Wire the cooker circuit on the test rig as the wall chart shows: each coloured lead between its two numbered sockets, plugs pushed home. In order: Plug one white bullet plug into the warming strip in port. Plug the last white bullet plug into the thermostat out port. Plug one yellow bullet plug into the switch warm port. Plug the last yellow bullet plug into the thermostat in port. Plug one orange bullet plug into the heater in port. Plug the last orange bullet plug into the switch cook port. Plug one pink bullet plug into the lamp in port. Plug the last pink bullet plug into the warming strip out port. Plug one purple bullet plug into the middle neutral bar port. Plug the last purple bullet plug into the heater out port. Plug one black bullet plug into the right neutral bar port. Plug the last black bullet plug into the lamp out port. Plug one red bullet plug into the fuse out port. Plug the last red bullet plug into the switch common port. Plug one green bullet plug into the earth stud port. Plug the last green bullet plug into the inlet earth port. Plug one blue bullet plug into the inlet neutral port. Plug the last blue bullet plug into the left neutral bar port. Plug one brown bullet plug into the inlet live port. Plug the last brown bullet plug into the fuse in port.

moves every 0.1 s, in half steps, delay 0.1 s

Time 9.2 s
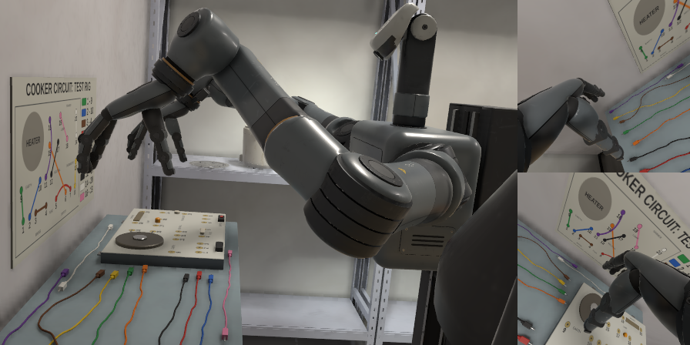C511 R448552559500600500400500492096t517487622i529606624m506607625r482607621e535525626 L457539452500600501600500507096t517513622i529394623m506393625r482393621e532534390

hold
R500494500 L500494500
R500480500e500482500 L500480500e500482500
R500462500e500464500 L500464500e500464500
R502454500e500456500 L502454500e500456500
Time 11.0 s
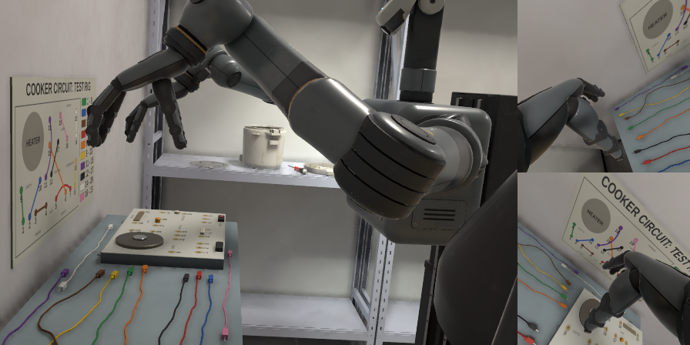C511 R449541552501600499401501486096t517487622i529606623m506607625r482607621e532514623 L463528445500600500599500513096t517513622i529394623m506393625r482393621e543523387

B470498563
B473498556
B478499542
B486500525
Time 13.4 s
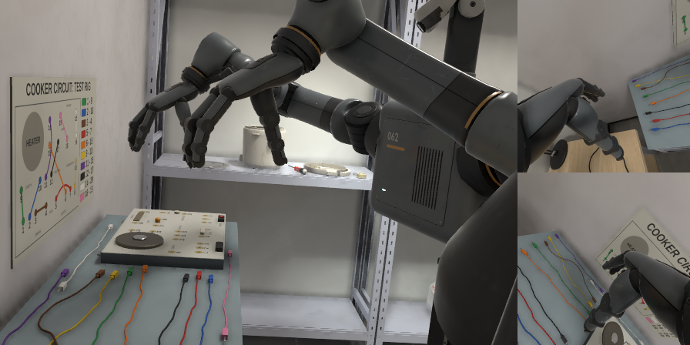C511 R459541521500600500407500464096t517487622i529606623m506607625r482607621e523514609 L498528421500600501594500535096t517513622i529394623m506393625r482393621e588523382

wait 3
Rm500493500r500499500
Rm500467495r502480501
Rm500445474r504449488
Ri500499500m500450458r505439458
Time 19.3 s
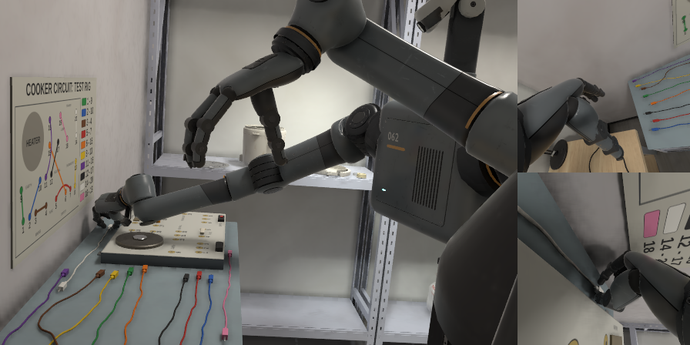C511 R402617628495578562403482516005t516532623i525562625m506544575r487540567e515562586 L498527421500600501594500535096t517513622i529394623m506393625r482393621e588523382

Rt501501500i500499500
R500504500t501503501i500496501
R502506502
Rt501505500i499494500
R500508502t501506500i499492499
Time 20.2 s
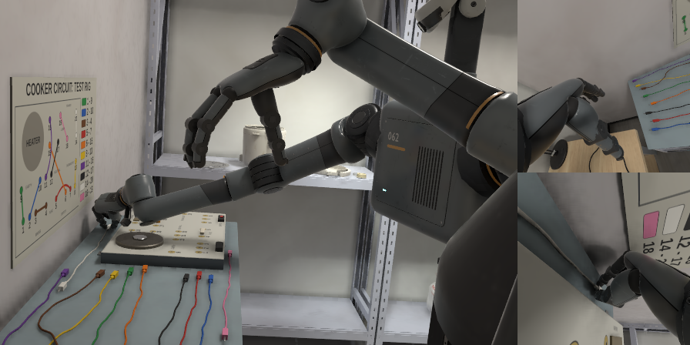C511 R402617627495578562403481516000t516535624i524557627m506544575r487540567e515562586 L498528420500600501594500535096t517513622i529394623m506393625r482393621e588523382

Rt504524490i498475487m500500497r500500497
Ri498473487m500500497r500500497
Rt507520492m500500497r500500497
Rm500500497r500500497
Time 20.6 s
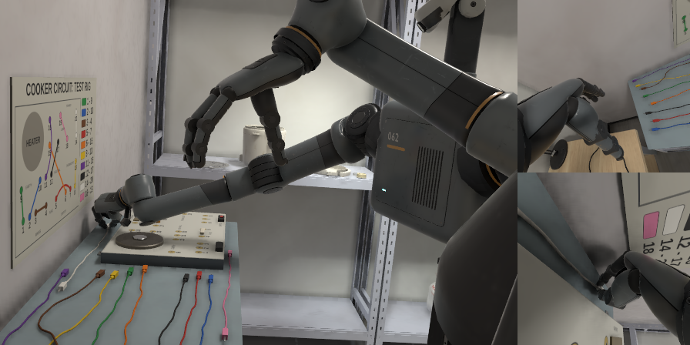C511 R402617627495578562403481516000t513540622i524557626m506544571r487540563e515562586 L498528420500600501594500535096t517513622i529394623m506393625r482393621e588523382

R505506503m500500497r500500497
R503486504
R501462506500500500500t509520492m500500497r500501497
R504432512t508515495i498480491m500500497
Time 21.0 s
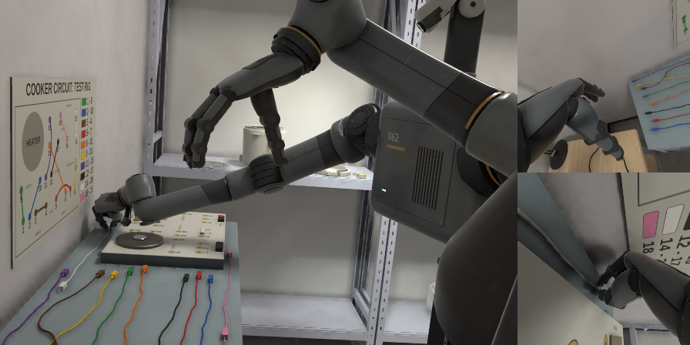C511 R402616627495578562403481516000t513539622i524556626m506544568r487540560e515562587 L498528420500600501594500535096t517513622i529394623m506393625r482393621e588523382

R513416518t508508498i499486494m500500497r500501498
R523424535489504508500t508510497i499485494m500501498r500501499e533474562
R531446550474510518500t507514496i498483493r500501499
R532466554463512523500t506518494i499481492r500501499
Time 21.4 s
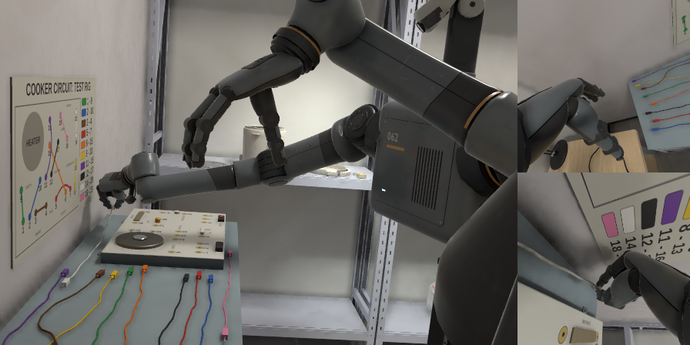C511 R404601632493580559404479518000t515536623i524556626m506544564r487542557e521558598 L498528420500600501594500535096t517513622i529394623m506393625r482393621e588523382

R527478549457514526500t505512496i499487495m500500499
R524484541455518526500
R521490537455518524500
R521492537455518522500
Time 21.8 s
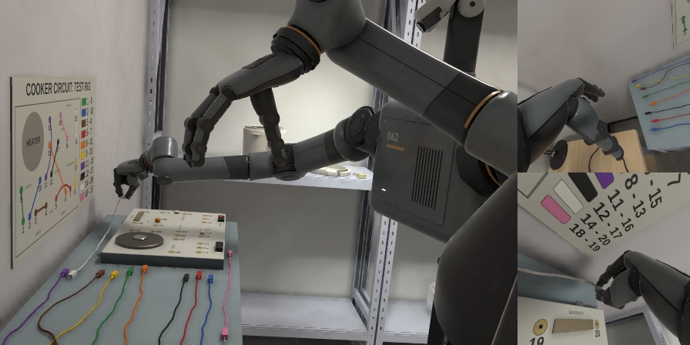C511 R410596642483593534411470536000t516536623i524556626m506545563r486543556e530557608 L498527421500600501594500535096t517513622i529394623m506393625r482393621e588523382

R521494537454520520500
R523498537454520518500
R521500536454520518500
R521502534454522516500
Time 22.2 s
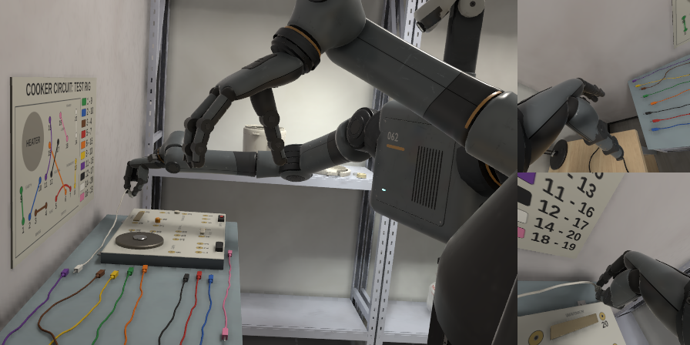C511 R414595649471596504423474558000t516536623i524556626m506545563r486543556e535558611 L498527421500600501594500535096t517513622i529394623m506393625r482393621e588523382

R521504534454524514500
R518506530453524512500
R518510528453524510500
R518516526451526509500
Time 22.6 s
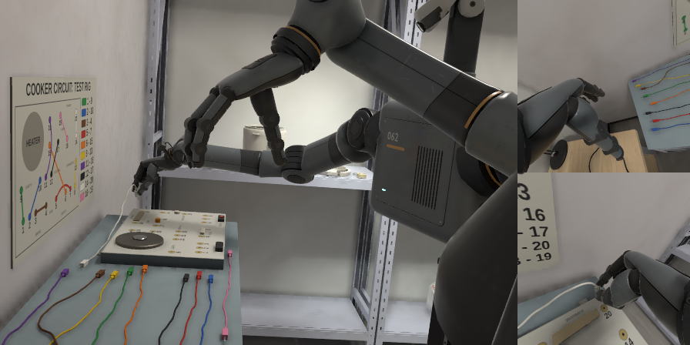C511 R418595655459588477436491577000t516536623i524556626m506545563r486543556e536559612 L498528421500600501594500535096t517513622i529394623m506393625r482393621e588523382

R515526522452526506500
R510532515468518504500
R505536505484510502500
R502524502494504501500
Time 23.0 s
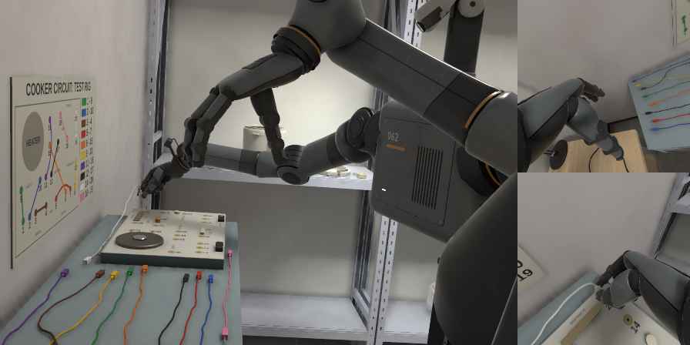C511 R420600659449575458450515585000t516536623i524556626m506545563r486543556e534559610 L498527421500600501594500535096t517513622i529394623m506393625r482393621e588523382

hold
R500500500
hold
hold
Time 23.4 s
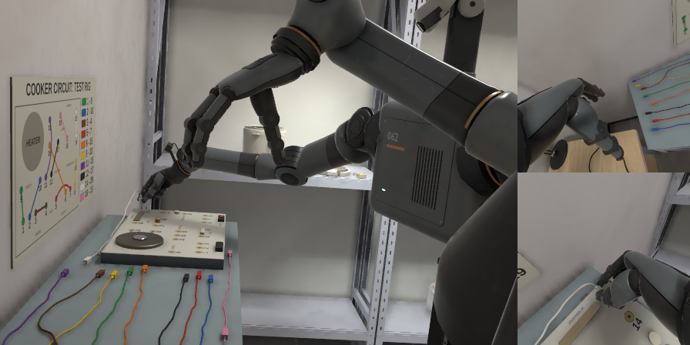C511 R421603659448574456452517586000t516536623i524556626m506545563r486543556e533560609 L498528421500600501594500535096t517513622i529394623m506393625r482393621e588523382

hold
R502500502498500498500
R504502501
R504504501498500498500
R502508500
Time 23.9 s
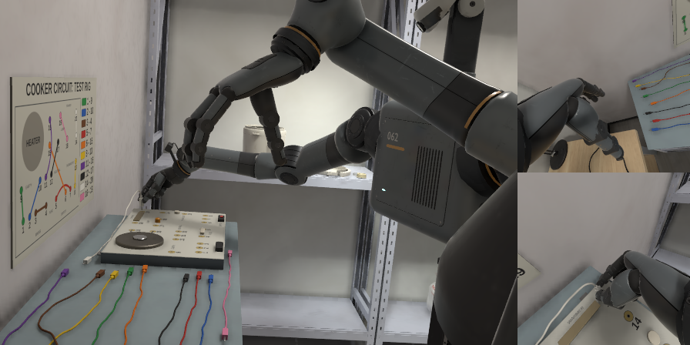C511 R421603659449574456452518586000t516536623i524556626m506545563r486543556e533559609 L498528421500600501594500535096t517513622i529394623m506393625r482393621e588523382

R500508500
R500510500
hold
hold
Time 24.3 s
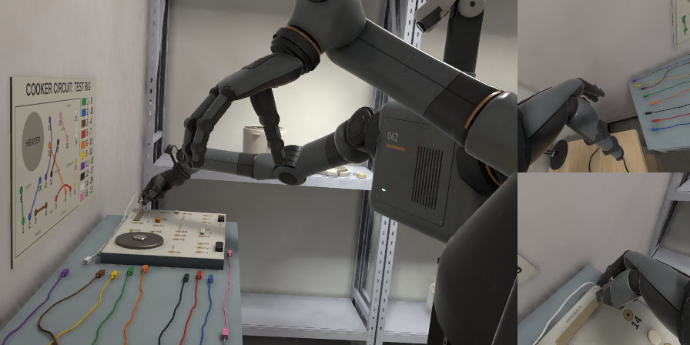C511 R421605660449574455452519586000t517536623i524556626m506545563r486543556e532559608 L498528421500600501594500535096t517513622i529394623m506393625r482393621e588523382

Rt503513496i499487495
hold
hold
R502504500502500502500
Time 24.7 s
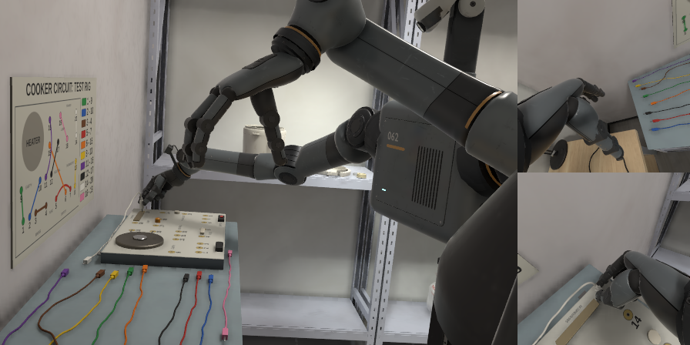C511 R421605659449574455452519586000t516536623i524556626m506545563r486543556e532559608 L498528421500600501594500535096t517513622i529394623m506393625r482393621e588523382

R504504501505500503500
R506506501505500503500t503514496i499486495
R504508501505500503500t504516495i499484494
R502510502t504518494i499482492
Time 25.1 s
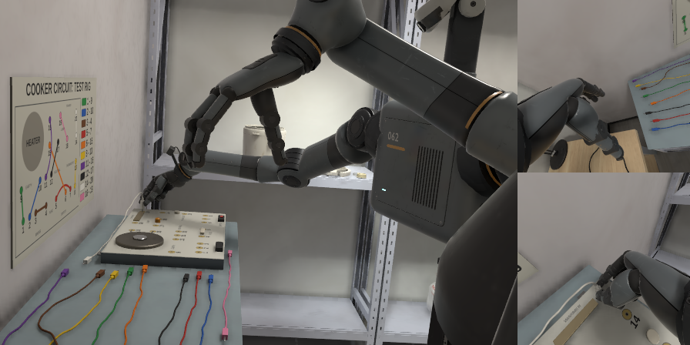C511 R422605660447574457451515586000t516536623i524556626m506545563r486543556e534561609 L498528421500600501594500535096t517513622i529394623m506393625r482393621e588523382

R500510502t504520492i498479490
R500510500t504523491i498477489
R500510500t505525490i498476488
Rt506524491
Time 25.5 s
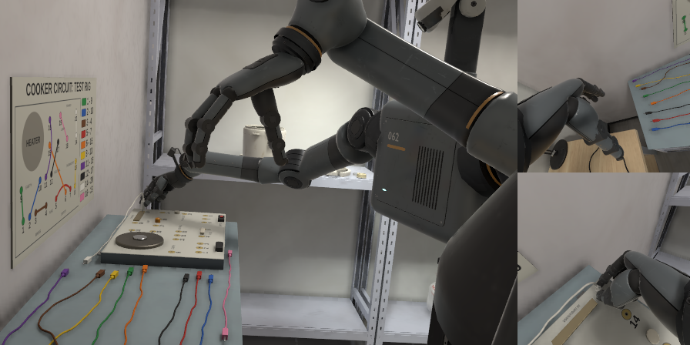C511 R422606660447573458451514586000t515536623i524555625m506545563r486543556e535562609 L498528420500600501594500535096t517513622i529394623m506393625r482393621e588523382

hold
hold
R498504502499500496500t507526489i498474487
R498504502497500494500t508528488i498472485
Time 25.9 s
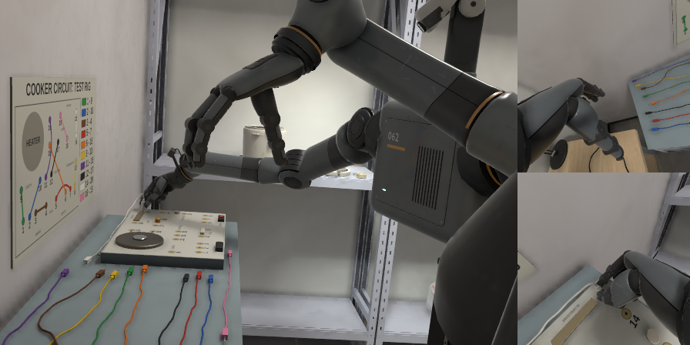C511 R422606660447574458451514586000t515537623i524555625m506545563r486543556e535562609 L498528420500600501594500535096t517513622i529394623m506393625r482393621e588523382

R498506500t508528487
R498510500500500498500
R498514500
R498518500
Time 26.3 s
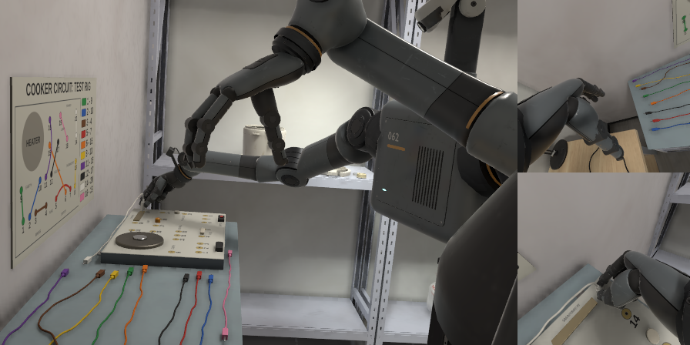C511 R422606660449574457452516586000t515537623i524556625m506545563r486543556e533561609 L498527420500600501594500535096t517513622i529394623m506393625r482393621e588523382

R498522500
R498524500
R498526500
R498528500
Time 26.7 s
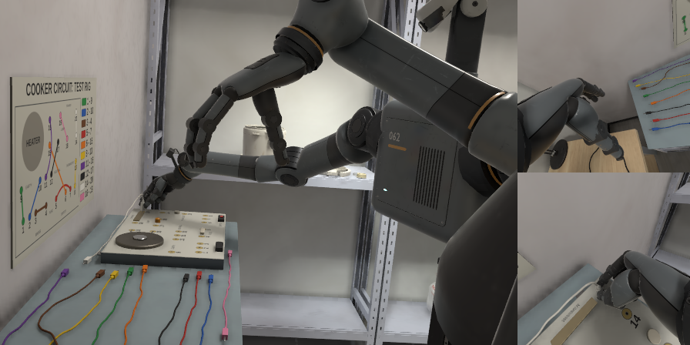C511 R422607660448574457452516586000t515537623i524556625m506545563r486543556e532560608 L499527420499600501594500535096t517513622i529394623m506393625r482393621e588523382

R498530498
R498528498
hold
hold
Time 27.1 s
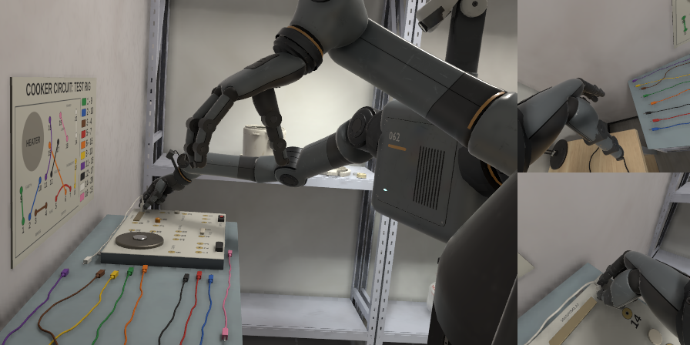C511 R422608660448574457452516586000t515538623i524556625m506545563r486543556e532560608 L499527420499600501594500535096t517513622i529394623m506393625r482393621e588523382

R498518500t508527488i498471484
R500514500
R500508500
R500504500
R500504500
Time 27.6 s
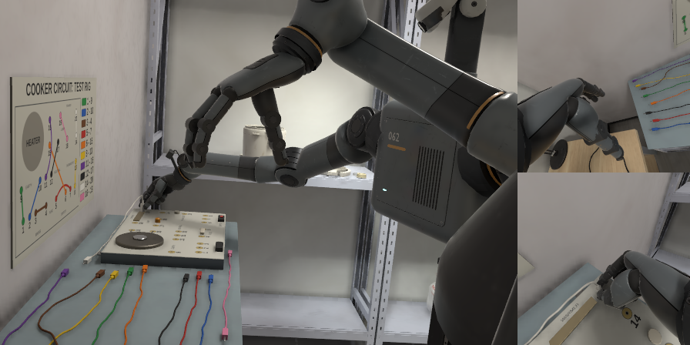C511 R422608660448574457452516586000t515538623i524556625m506545563r486543556e532561608 L498528420500600501594500535096t517513622i529394623m506393625r482393621e588523382

hold
R500504500
hold
R500500500
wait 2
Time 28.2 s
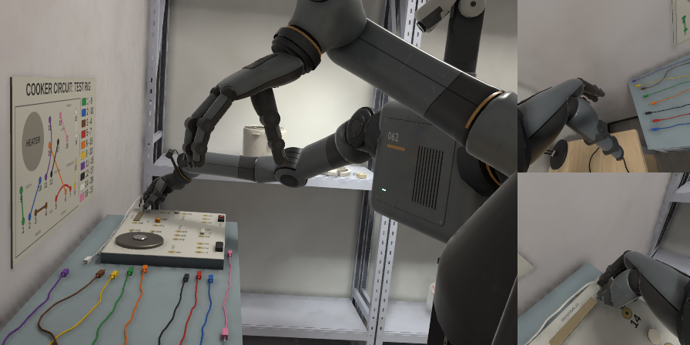C511 R422608660449574457452517586000t515538623i524556626m506545563r486543556e533561608 L498527421500600501594500535096t517513622i529394623m506393625r482393621e588523382

hold
R500502500t508523490i498474487
Rt503510497i499489496
R500504502t500499500i500501500
Rt500499500i500501500
Rt500499500i500501500
Rt500498500i500501500
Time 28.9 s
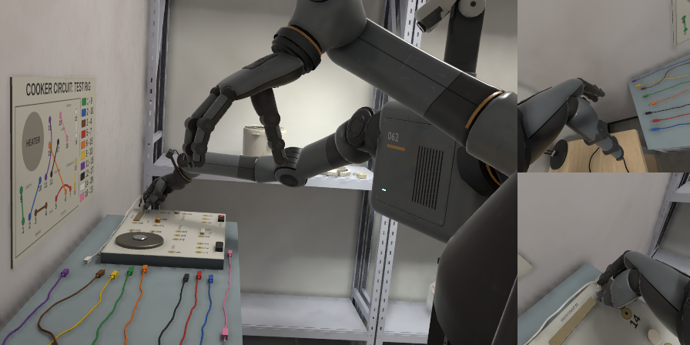C511 R422608660449574457452517586000t515536623i524558626m506545563r486543556e533560608 L498527420500600501594500535096t517513622i529394623m506393625r482393621e588523382

Rt500496500i500504500m500500501r500500501
Rt502494500i501506499m500499505r500499505
Ri500504499m500500506r500497506
Rt501499500i500501499m500500506r500498507
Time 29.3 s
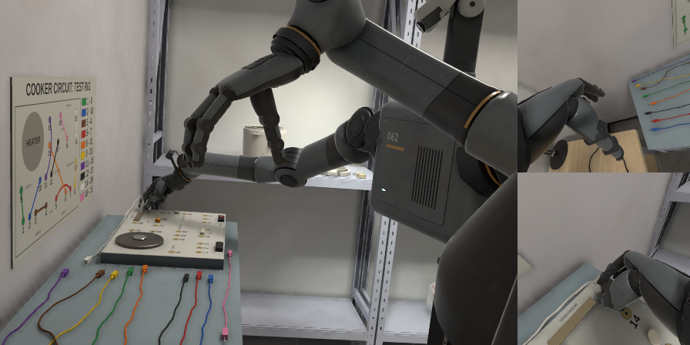C511 R422608660449575457452517586005t515532623i525562626m506544565r487542558e533561608 L498528421500600501594500535096t517513622i529394623m506393625r482393621e588523382

Rm500500506r500499505
Rt501501501m500500505r500500504
R500498500m500500504
R502478500
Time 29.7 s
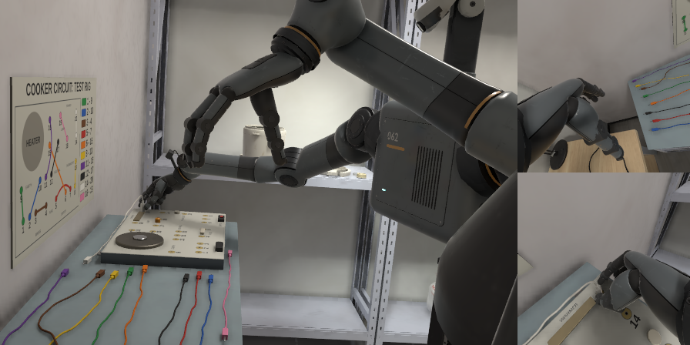C511 R422608660449574457452517586007t516530623i525563625m506544573r487540565e533561608 L498527421500600501594500535096t517513622i529394623m506393625r482393621e588523382

R504452497
R501432480500494500500
R498424454502486498500
R489434421503480495500
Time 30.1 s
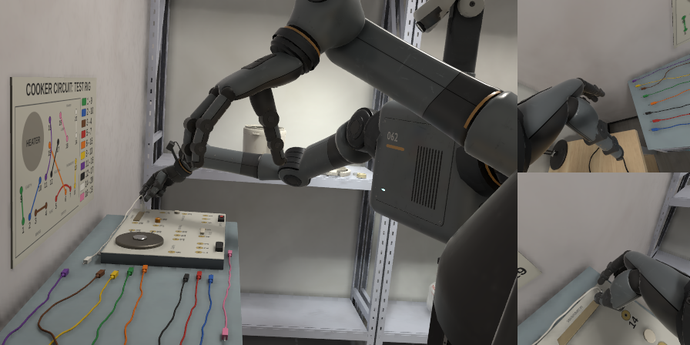C511 R422600658450575456450516585006t517530624i525563625m506544575r487540566e536560611 L498528421500600501594500535096t517513622i529394623m506393625r482393621e588523382

R479454392503474494500
R473474375503472494500
R473488373503472495500
R475496372503472495500
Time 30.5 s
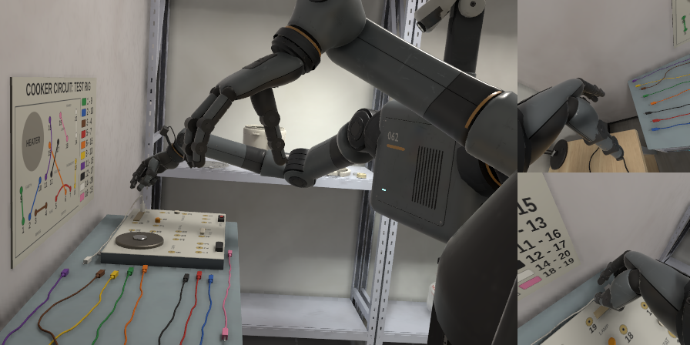C511 R419589637460578451437516576006t517531624i525563625m506544575r487540566e539562612 L498527421500600501594500535096t517513622i529394623m506393625r482393621e588523382

R474500370505472495500e482504486
R475504372505472495500
R473510375503470495500
R473518373503470495500
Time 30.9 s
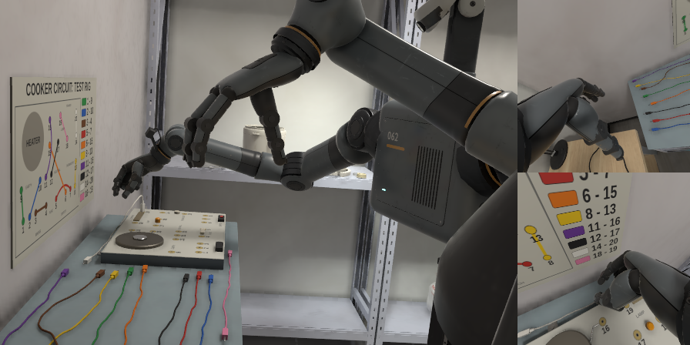C511 R414589609473581448424515563006t517531624i525563625m506544575r487540566e535563608 L498527421500600501594500535096t517513622i529394623m506393625r482393621e588523382

R473522375506472497500
R476536380506474497500
R477548388506474497500
R481562408504478497500
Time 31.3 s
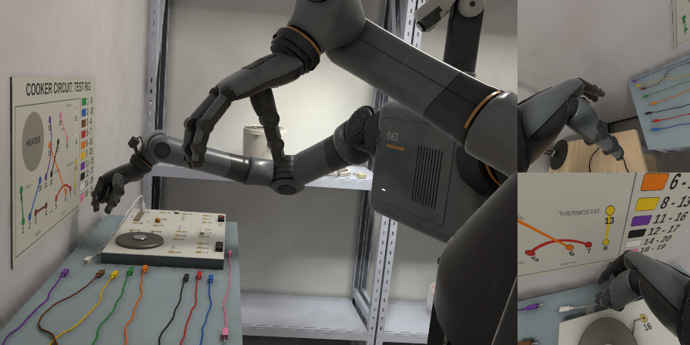C511 R410594582487584447412515546006t517531624i525563625m506544575r487540566e528565600 L498528421500600501594500535096t517513622i529394623m506393625r482393621e588523382

R487568433502482500500
R494566458502488500500
R497556478
R499534492
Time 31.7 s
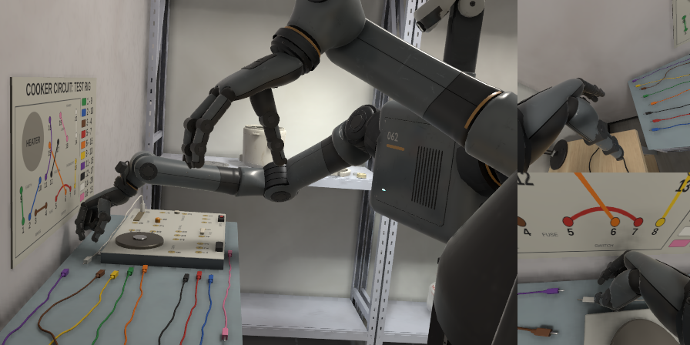C511 R407608566496585448407515533006t517530624i525563625m506544575r487540566e523568591 L498528421500600501594500535096t517513622i529394623m506393625r482393621e588523382

hold
hold
hold
R503510495
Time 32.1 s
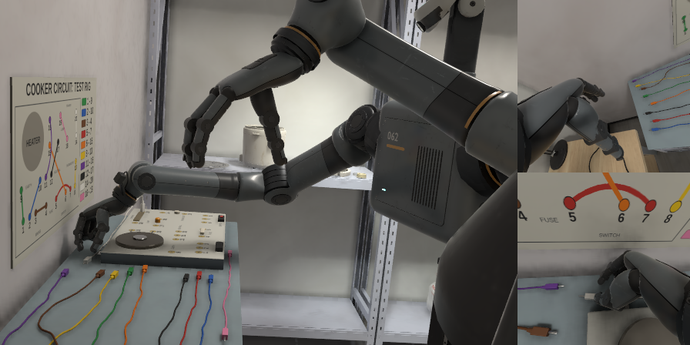C511 R407612565495585448407515533006t517530624i525563625m506544575r487540566e523570590 L498528421500600501594500535096t517513622i529394623m506393625r482393621e588523382

R505518489
R504522485
R504518485
R503516492
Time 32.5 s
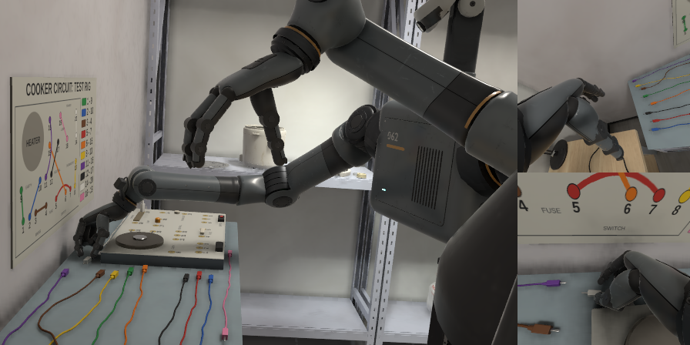C511 R408616562495585448407515533006t517530624i525563625m506544575r487540566e523571589 L498528421500600501594500535096t517513622i529394623m506393625r482393621e588523382

R502512498
R502508500
R502508500500500500500t499498500
hold
Ri500500501
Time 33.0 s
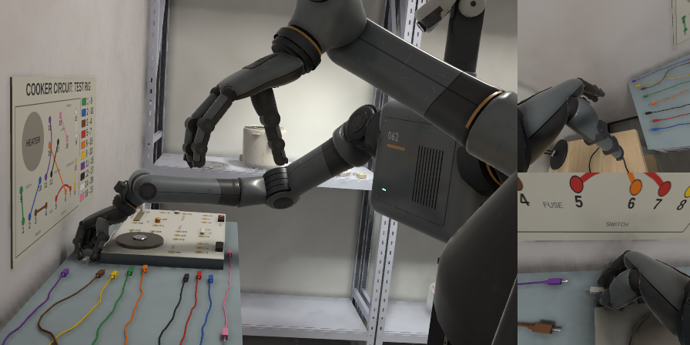C511 R408617562495585448407515533006t518531624i525562624m506544575r487540566e524572588 L498527421500600501594500535096t517513622i529394623m506393625r482393621e588523382

Rt499503500i500499501
Rt499505500i500496501
Rt500505500i500495500
Rt500505500i499493500
Rt500505500i499492499
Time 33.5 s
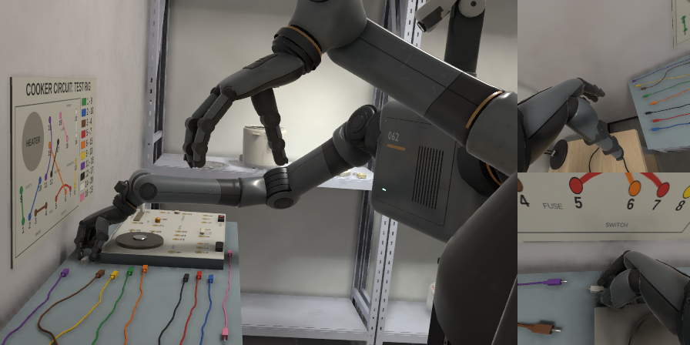C511 R408617562494585448407514533001t517535624i525560626m506544575r487540566e524572588 L498527421500600501594500535096t517513622i529394623m506393625r482393621e588523382

Rt500505498i499493497
Rt502513495i499485493m500499497r500500498
Rt502521491i498478489r500500497
Rt503523491i498476489m500500497r500500497
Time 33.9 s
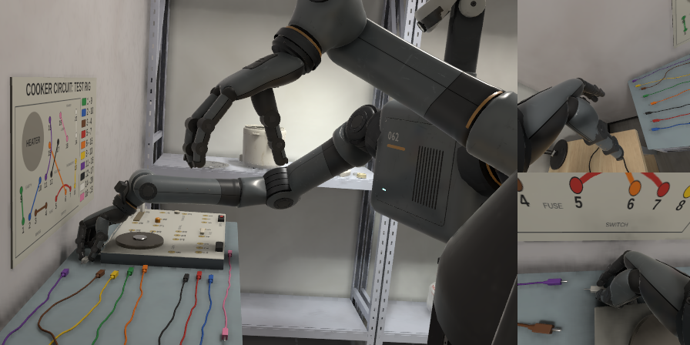C511 R408617562494585448407514533000t517536624i524557625m506544574r487540566e524572588 L498527421500600501594500535096t517513622i529394623m506393625r482393621e588523382

Ri498477489m500500497r500500497
Rt504522491m500500497r500500497
Rm500500497r500500497
hold
